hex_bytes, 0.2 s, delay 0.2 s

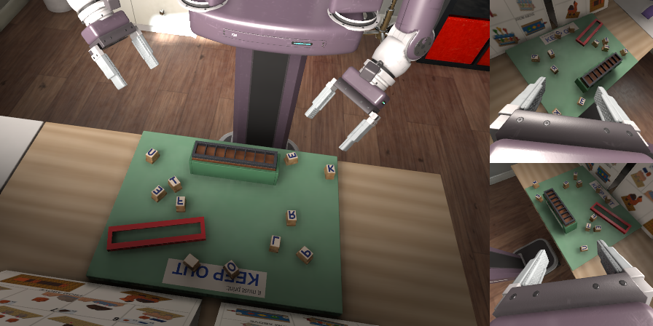R -215 529 627, 53 73 -43, -51 -13 -85, 94. L 204 545 492, -57 73 -38, -59 -4 80, 94. Base. Camera 765, 4 81 59, 100 -5 0

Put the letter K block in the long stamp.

7917ED87B8008008000007947F8877800800800000800800800
